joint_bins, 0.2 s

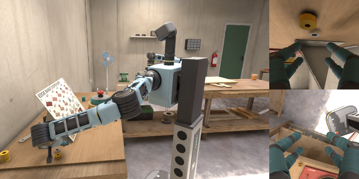R joints 117 78 -99 124 -75 101 68, 371 -301 1024, 0 0 -100, -93 37 0, 50, tips 19 -33 131, 19 33 131, -19 32 131, -19 -33 131. L joints 98 117 -114 71 -33 73 -9, 295 616 890, 64 -47 -61, 59 81 0, 51, tips 19 33 131, 19 -34 131, -19 -33 131, -19 33 131. Torso joints 655. Base. Camera -389 917 1322, 59 -77 -26, -79 -61 2

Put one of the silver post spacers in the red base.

128 128 128 128 128 128 128 114 128 128 128 128 128 128 128 128 128 128 128 128 131 125 118 130 131 120 125 115 128 128 128 128 128 128 128 128 128 128 128 128 128 128 128 128
